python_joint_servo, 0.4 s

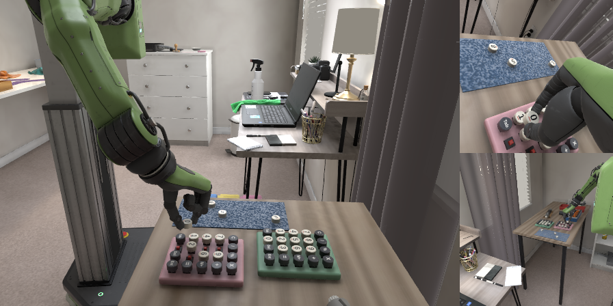R joints -58 91 61 48 64, 294 -603 80, -1 0 -100, 84 54 -1, 7, tips 15 32 124, 16 61 125, 7 45 63, -10 43 56. Torso joints 712. Base. Camera 336 -1141 434, 7 93 -37, 100 -7 1
arm.servo_j([-1.014, 1.589, 1.066, 0.838, 1.112])
arm.gripper.move(0.007)
arm.move_thumb(0.015, 0.032, 0.124)
arm.move_index(0.016, 0.061, 0.125)
arm.move_middle(0.007, 0.045, 0.063)
arm.move_ring(-0.010, 0.043, 0.056)
torso.move(0.712)
base.move(0.000, 0.000, 0.000)

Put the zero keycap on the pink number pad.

arm.servo_j([-1.030, 1.576, 0.988, 0.965, 1.019])
arm.gripper.move(0.000)
arm.move_thumb(0.016, 0.038, 0.122)
arm.move_index(0.016, 0.054, 0.123)
arm.move_ring(-0.010, 0.043, 0.057)
